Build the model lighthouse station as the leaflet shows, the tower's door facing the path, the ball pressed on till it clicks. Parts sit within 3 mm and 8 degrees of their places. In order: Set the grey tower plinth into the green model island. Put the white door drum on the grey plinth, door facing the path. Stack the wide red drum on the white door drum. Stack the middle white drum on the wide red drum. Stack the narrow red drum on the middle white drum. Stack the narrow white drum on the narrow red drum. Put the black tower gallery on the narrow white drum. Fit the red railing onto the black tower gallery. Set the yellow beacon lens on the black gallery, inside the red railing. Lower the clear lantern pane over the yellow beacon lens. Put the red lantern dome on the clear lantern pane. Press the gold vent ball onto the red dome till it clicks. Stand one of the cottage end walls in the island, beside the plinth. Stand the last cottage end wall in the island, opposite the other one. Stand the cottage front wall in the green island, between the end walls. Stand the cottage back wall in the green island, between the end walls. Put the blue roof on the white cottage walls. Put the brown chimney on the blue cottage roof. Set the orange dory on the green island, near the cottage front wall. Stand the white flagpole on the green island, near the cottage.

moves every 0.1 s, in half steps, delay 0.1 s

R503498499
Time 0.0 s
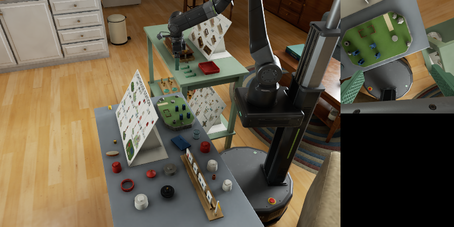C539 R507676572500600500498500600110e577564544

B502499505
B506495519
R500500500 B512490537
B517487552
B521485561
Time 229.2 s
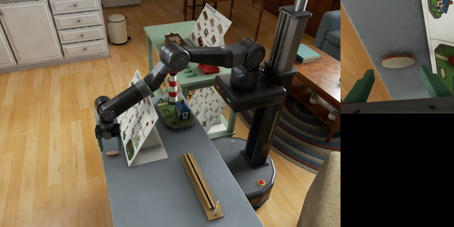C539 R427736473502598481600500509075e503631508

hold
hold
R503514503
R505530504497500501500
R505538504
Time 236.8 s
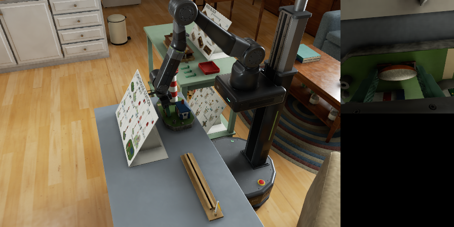C539 R494736544519598506469500595061e512591533

hold
R502498501
hold
R502500501
hold
R502500501500500500515
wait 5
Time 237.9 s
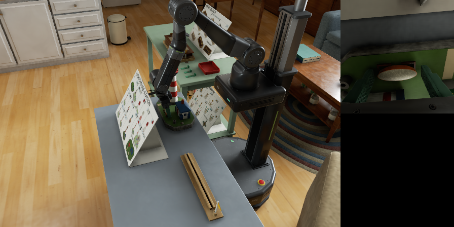C539 R494736544519598506469500595076e512591533

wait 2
R501480498500498500500
R502460496500496500500
R508442482499488502500
R515436463499480502500
R524442436499474502500
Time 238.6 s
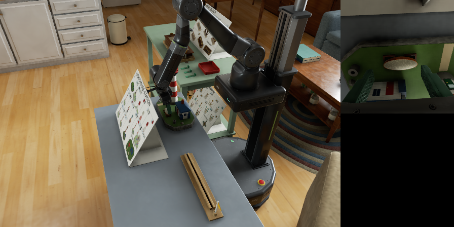C539 R494727542518598507464500593076e517585533

R529456415499472502500
R532472401499470502500
R534484397497470501460
R534490397497472501460
R534490397497472501460
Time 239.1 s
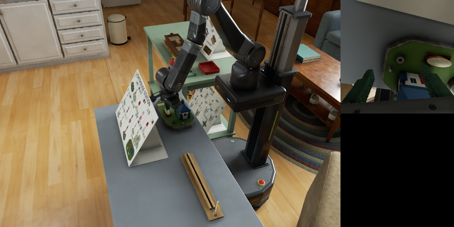C539 R502718517514598511440500580076e531576519

R534492397497470501500
R535492400497470503460
R533492399497470503474
R534490397497472501500
R534492397497472501500
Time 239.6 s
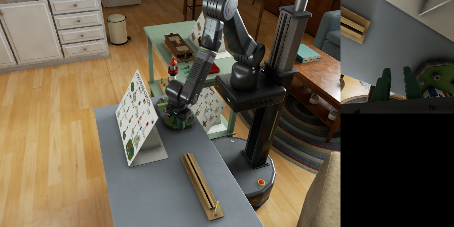C539 R511716489508599512420499561020e544576503

R534492397496470500500
R533492399496470500500
R535490400496472500500
R535490400497472501500
R534490397497470501500
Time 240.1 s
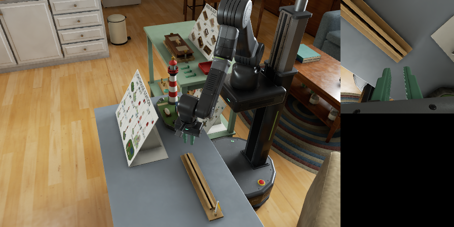C539 R520714461504599512407500537020e555579491

R534492397496470500500
R533492399496470500500
R533490399496470500500
R536490398496472498500
R536490398496472498500
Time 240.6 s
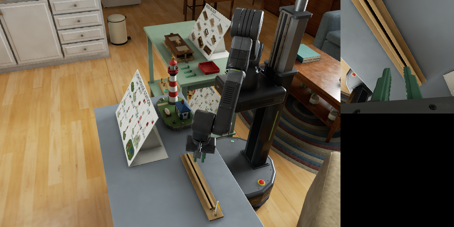C539 R529712433501599510400500510020e565586480

R534492397496470500500
R534492397496470500500
R535492400496472500500
R533496403497472501500
R532500412498474499500
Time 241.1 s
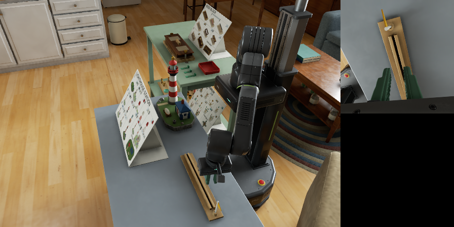C539 R538710405499600508401500483020e572597470

R526508433496480498500
R515514459496488498500
R508510482
hold
hold
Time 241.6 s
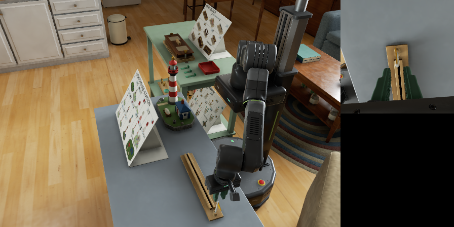C539 R543713392499600506405501470020e576609462

R500498504499500502500
hold
hold
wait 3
R498496504
hold
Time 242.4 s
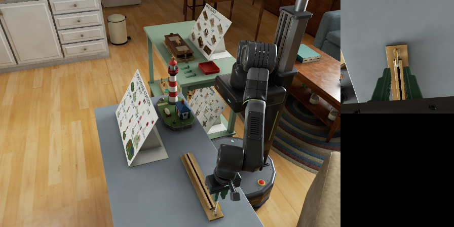C539 R542713392498600506405500470020e576608463

hold
hold
R504514502500502500500
R506532502501504498500
R503548503503506499500
R501552503
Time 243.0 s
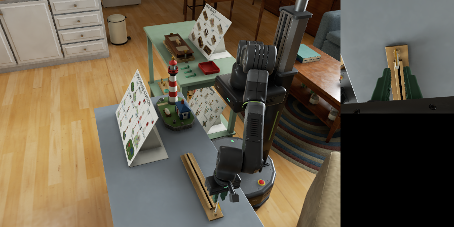C539 R543716392498600506404500472020e576610462

R501546503500502500500
R501534503
R501518503
hold
hold
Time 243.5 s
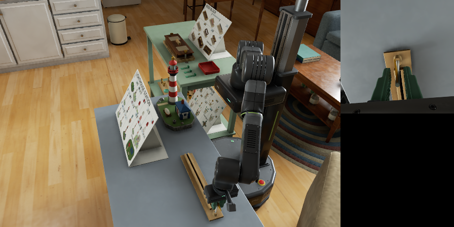C539 R543727392499600507404501474020e575617459

hold
R501498503500500500480
hold
hold
hold
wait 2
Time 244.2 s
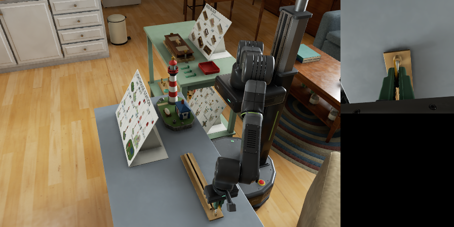C539 R543727392499600507404501474005e575617459

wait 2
R501484503
R501470503
R500456504
R498448510
R493440527
